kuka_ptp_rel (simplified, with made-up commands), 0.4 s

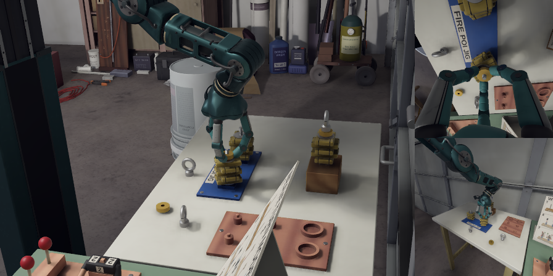R joints 1 45 30 15 -111 23, 522 18 90, 0 0 -100, 92 -40 0, 23, tips 0 -19 152, 18 10 153, -17 10 152. Torso joints 809. Base. Camera 1071 -977 647, -47 78 -42, 87 49 -5

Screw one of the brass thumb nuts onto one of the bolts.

PTP_REL {A1 -1.44, A2 3.15, A3 -6.67, A4 -6.49, A5 1.61, A6 -10.06}
GRIP(25.8)
SET_thumb({thumb_x 0.0, thumb_y -12.2, thumb_z 4.5})
SET_index({index_x 14.5, index_y 8.5, index_z 6.9})
SET_middle({middle_x -12.9, middle_y 6.7, middle_z 5.9})
